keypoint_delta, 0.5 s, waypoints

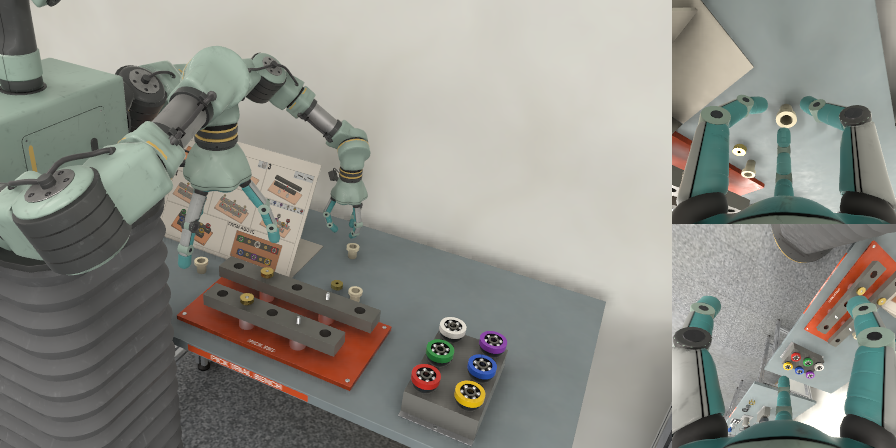R -142 525 825, 0 100 0, 45 0 89, 142, tips 0 -82 147, 71 41 147, -71 41 147. L 86 897 1468, 1 100 0, 52 0 86, 43, tips 0 30 147, 25 -15 146, -25 -15 147. Base. Camera 971, 3 52 86, 100 -6 0

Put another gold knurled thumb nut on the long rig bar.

R500500500 L367496609498499505502499493t500500500i500500500m500500500 B500500500
